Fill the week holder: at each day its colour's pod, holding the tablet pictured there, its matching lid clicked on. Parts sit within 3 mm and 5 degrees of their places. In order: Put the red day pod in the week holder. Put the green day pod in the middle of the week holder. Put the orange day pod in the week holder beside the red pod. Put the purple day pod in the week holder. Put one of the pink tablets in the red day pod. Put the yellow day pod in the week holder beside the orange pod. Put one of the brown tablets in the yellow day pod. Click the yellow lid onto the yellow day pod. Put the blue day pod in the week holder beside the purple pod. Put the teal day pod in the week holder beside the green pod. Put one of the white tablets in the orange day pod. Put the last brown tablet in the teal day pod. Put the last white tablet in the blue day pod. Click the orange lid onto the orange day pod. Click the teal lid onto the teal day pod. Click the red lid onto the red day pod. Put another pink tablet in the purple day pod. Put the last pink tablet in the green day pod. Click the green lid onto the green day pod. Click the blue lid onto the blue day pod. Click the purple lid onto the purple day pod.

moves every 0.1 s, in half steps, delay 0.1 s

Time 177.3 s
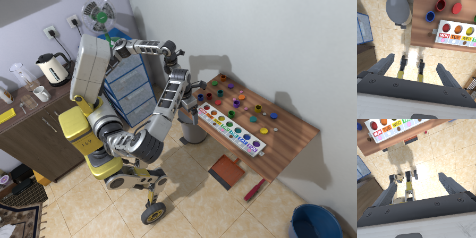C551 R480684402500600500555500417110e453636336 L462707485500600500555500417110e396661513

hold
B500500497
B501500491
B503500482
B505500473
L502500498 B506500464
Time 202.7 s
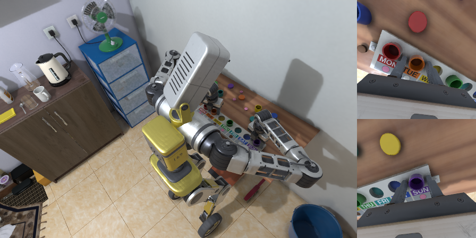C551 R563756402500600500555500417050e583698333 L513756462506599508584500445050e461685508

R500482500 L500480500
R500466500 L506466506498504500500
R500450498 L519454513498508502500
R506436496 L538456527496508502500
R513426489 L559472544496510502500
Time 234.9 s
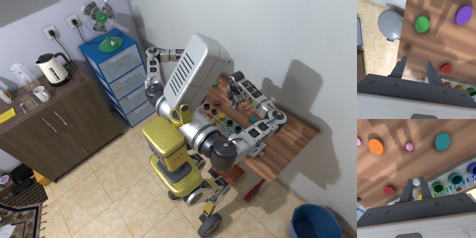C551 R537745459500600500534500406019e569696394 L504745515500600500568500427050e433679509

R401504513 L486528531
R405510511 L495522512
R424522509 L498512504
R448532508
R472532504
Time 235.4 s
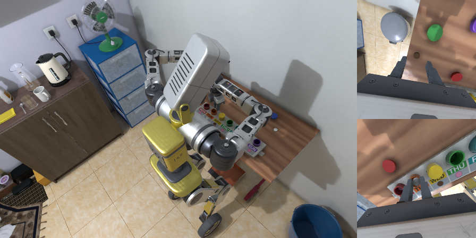C551 R515749462500600500534500406019e558699404 L502750520500600500568500427050e432681509

R490524501
R498512500
hold
hold
R500500500500500500503 L502522500500500500483
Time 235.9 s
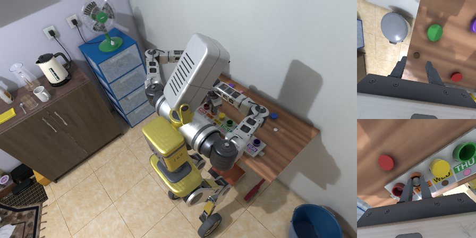C551 R514753462500600500534500406019e557701404 L502750520500600500568500427050e432681509

L502544500
L500548500
L500538500
L500524500
L500512500
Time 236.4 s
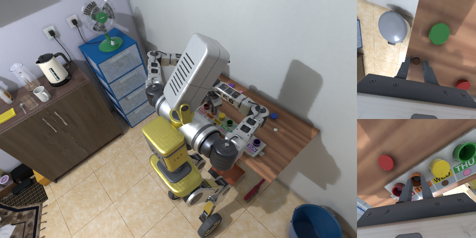C551 R514753462500600500534500406022e557701404 L502760520500600500568500427033e434684510

hold
hold
L500500500
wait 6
R500500500500500500511 L500500502500500500483
hold
L500500500
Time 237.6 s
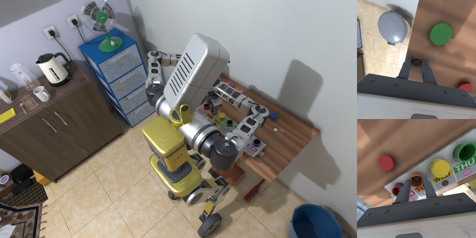C551 R514753462500600500534500406033e557701404 L502761520500600500568500427019e434684510

hold
R502492498 L500494500e498488500
R506480498 L500480500500500500497
R521472490500498500500 L502458496
R547470479500496500500 L505440488
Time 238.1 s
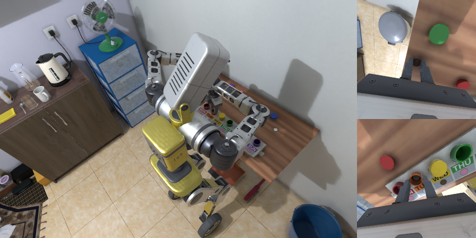C551 R516749461500600500534500406033e559699403 L502756520500600500568500427019e434682510

R570476467500494500500 L515434465
R587490458500492500500 L529448434
R595498455500492500500 L538468413
R597500453498494500500 L543486405
R597500453498494500500 L543498403
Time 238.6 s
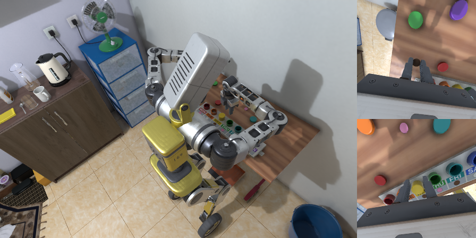C551 R539746450500600500540500408033e574696387 L510744502500600501568501427019e440678510

R597500453500494500500 L543502403e564496499
R597500455500494500500 L543500403e568494497
R595500455500492500500 L543500401e574492493
R595500453500492500500 L543502401
R597500453498494498500 L543502403
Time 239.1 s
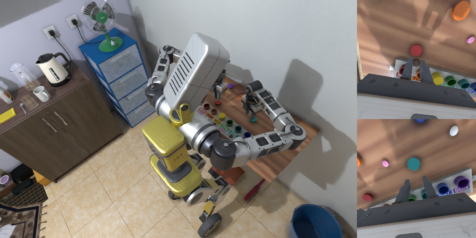C551 R562746438500600501546501411033e582695371 L521745477500600501568501427019e455677509

R599500455498494498500 L543498403
R597502455500494500500 L543500403
R587506458500494500500 L543500401
R572514465500494500500 L543500403
R548518476500494498500 L543502403
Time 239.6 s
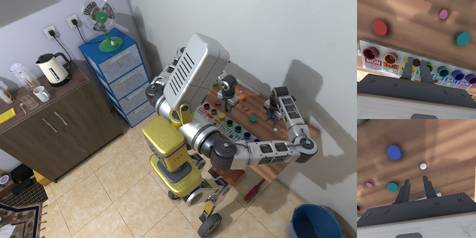C551 R590747425499600500551500414033e585693353 L534745447499600501568501427019e484678498

R525520486500496498500 L543506403
R510516495 L538516415
L529528436
L517534459
L507530481
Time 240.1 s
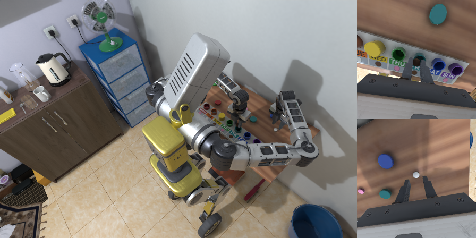C551 R593750423500600500553500415033e585694352 L543750427499600501568501427019e500683484

L504518496
hold
hold
hold
R502522500 L498500500500500500503
R502544500
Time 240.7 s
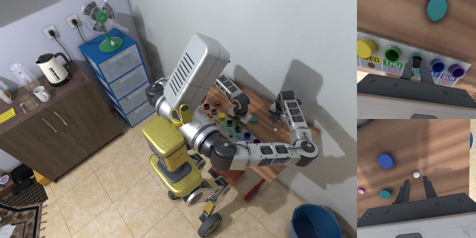C551 R593751424500600500553500415033e585694352 L543752426500600500568500427020e501684483

R500548500
R500538500
R500524500
R500512500
R500504502
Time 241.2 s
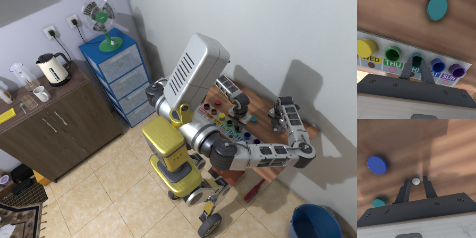C551 R593761423500600500553500415033e584698352 L543752426500600500568500427022e501684483

hold
hold
hold
L507498491
L515496483
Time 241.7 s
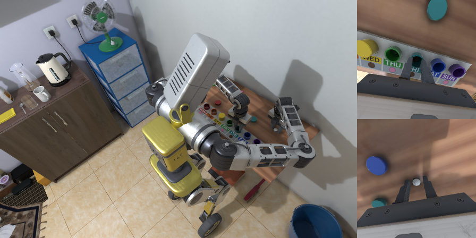C551 R593761424500600500553500415033e584698352 L543752426500600500568500427022e501684483

L511508487
L504520496
L500526500
L500522500
L506514496
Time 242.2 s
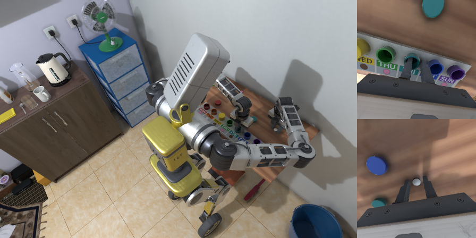C551 R593761424500600500553500415033e584698352 L545757424500600500568501427022e503687480

L510502493
L508494495
L504482500
L500462500e500472502
L500452500
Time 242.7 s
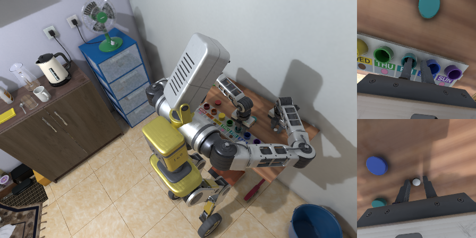C551 R593761424500600500553500415033e584698352 L546753423500600500568500427022e503684479

L500468500
L500490500
hold
hold
R500500500500500500483 L500500500500500500529
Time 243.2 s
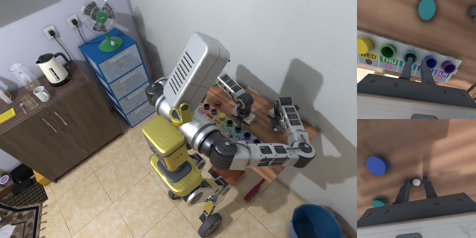C551 R593761424500600500553500415033e584698352 L546748423500600500568500427022e503681480

hold
hold
hold
L500498502
L503492510
R500498500 L506486524
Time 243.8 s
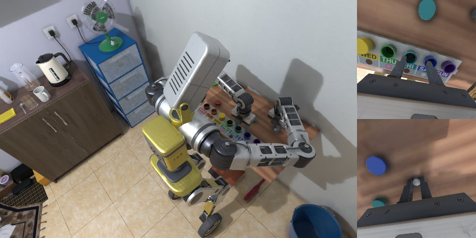C551 R593761424500600500553500415019e584698352 L546748424500600500568500427051e503681480

R500486500 L509486547500498500500
R500470500 L513490571
R492448499 L516496589
R477436494 L517500601500498500500
R451442488 L518500605
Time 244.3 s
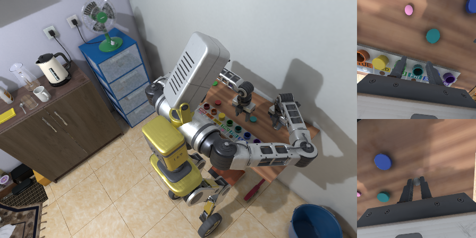C551 R591751423500600500553500415019e585694351 L550746444500600500569500428051e495680489

R422458482 L520500605
R406478479 L519500603500498500500
R400494475 L519500603
R398504475 L520502605
R404510477 L519504603
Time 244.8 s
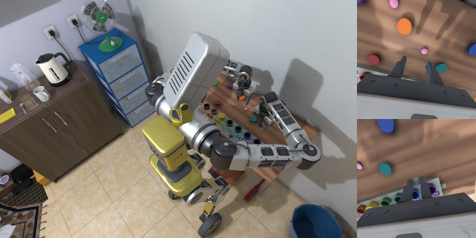C551 R566745417501600500553500415019e585693348 L556746473500600500570500429051e488681495

R420524482 L516510587500498500500
R443534488 L513516567
R469532494 L509518539
R490524497 L505518516502500498500
R498512498 L502510504
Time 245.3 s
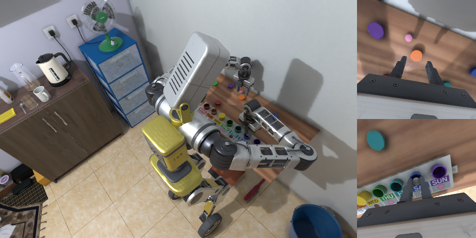C551 R553752414500600500553500415019e584698349 L559750488500600499571500430051e488683495

R500504500
hold
L500500500
R500500500500500500504 L500504500
L500520500
L500538500
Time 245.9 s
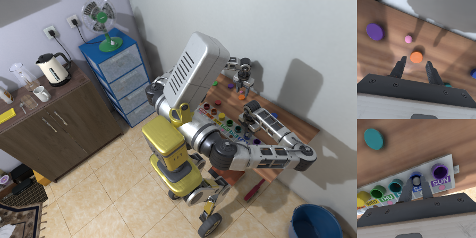C551 R553752414500600500553500415023e584698349 L559752489500600500571500430051e488684495

L500542500
L500534500
L500522500
L500510500
hold
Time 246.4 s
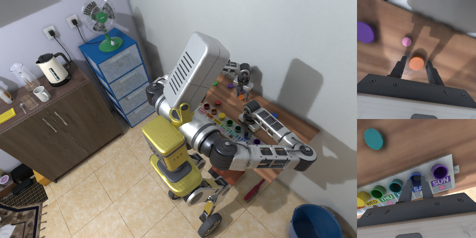C551 R553752414500600500553500415023e584698349 L559759489500600500571500430051e488688494

hold
R500500500500500500528 L500500500500500500478
hold
hold
hold
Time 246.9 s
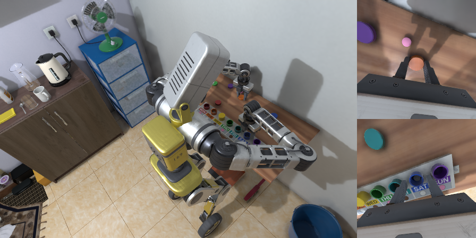C551 R553752414500600500553500415051e584698349 L559759489500600500571500430037e489688494

R500498500 L500498500
R502488502 L500488500
R505478508 L498472500
R512472525 L494450496
R519472545 L483436489
R529480562 L458440477
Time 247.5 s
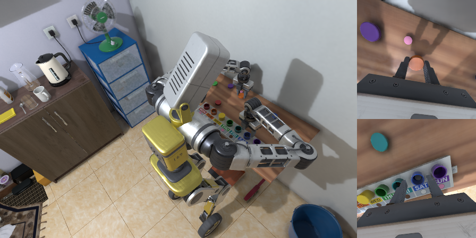C551 R555748418500600500553500415051e585696354 L558751488501600500571500430037e486683496

R535492574 L435454463
R538498579 L420476454
R538504577 L414494450
R533512566 L410502448e444488524
R524518550 L410500448
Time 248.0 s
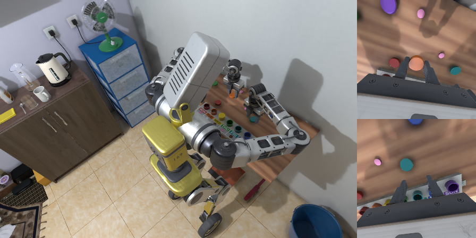C551 R565746438500600500553500415051e582695370 L538743477501600500571500430037e470678505

R514518529 L410502446
R507516514 L414504448
R502510504 L427512457
L444518468
L466520480
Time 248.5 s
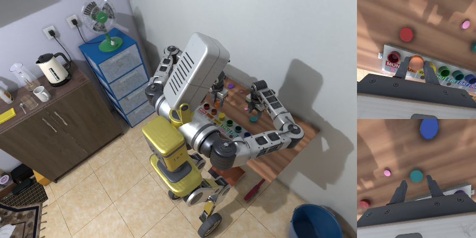C551 R567750444500600500553500415051e581696373 L516745464501600500571500430037e459679508

L485518491
L494512496
hold
hold
L502500500
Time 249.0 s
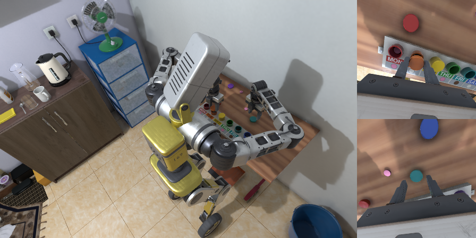C551 R567750444500600500553500415051e581696373 L513748462500600500571500430037e459680509

R500504500
R500520500 L502508500
R500538500 L502516500
R500540500 L502520500
R500532500 L500520500
R498520502 L500524500
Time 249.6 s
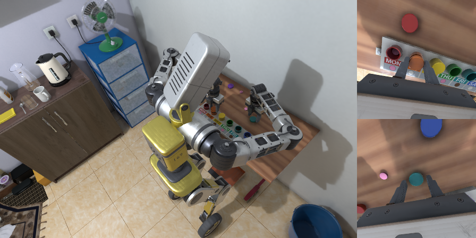C551 R567757444500600500553500415051e580699373 L513751462500600500571500430037e459682508

R498512500 L500528500
L500528500
hold
L498516500
L498502500
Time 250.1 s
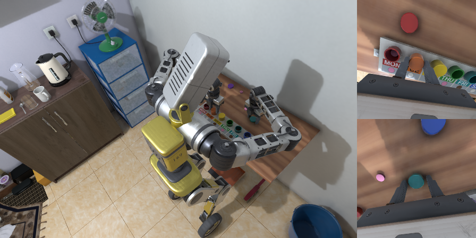C551 R567760443500600500553500415051e580700373 L513753462501600501571500430037e460683508

L498500500
L500500500
hold
hold
R502500500500500500478 L500500500500500500514
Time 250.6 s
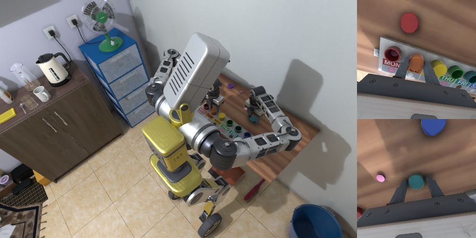C551 R567759444500600500553500415051e580700373 L513753462500600500571500430037e459683508

hold
hold
hold
R500498500 L500498500
R500488500 L500486500e502486500
R498472500 L500474502
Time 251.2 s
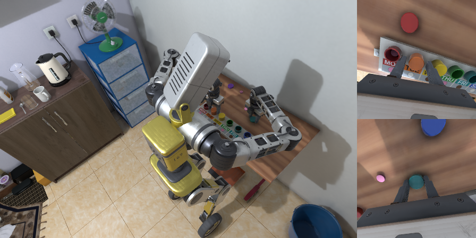C551 R567759444500600500553500415037e580700373 L513752462500600500571500430051e459682508

R494452496 L507466518
R483438489 L517466541500502500500
R462442473 L525478564
R441456454 L530494578500502500500
R428478445 L527512572500504500500
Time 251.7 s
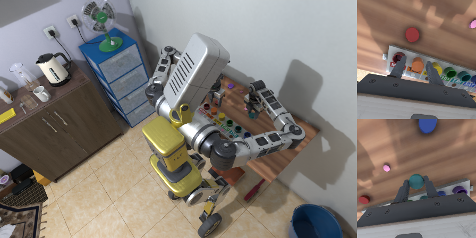C551 R561745439501600501553500415037e582694369 L517745473500600500570500429051e455678509

R424496443 L522524555
R432510451498500502500 L512524531
R447518462 L505520512
R468520476 L502512502502502500500
R485518489
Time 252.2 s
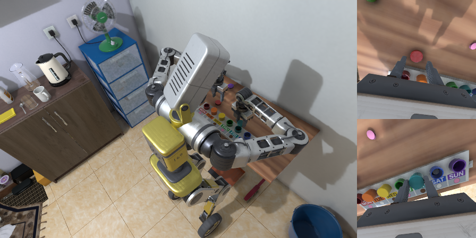C551 R544746427500600500553500415037e583697366 L521750483500600500569500428051e456681509

R496512498 L500500500500500500500
hold
R500500500
hold
R500502500 L500504500
R500508502 L500520498
